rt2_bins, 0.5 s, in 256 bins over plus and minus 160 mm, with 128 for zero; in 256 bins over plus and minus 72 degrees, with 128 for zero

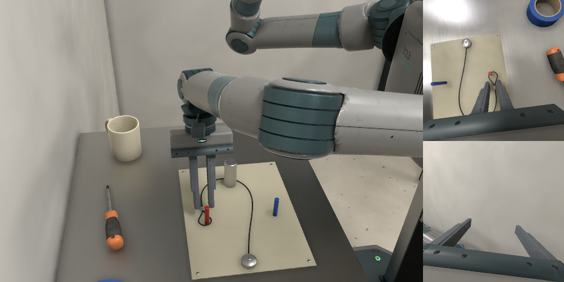R 606 -218 459, 88 48 -7, 46 -87 -14, 128. L 593 55 36, 0 29 -96, 100 0 0, 20. Camera 680 759 727, -12 -80 -59, -99 14 1

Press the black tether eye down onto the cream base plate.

0 128 128 128 128 128 128 0 109 135 192 128 128 128 214
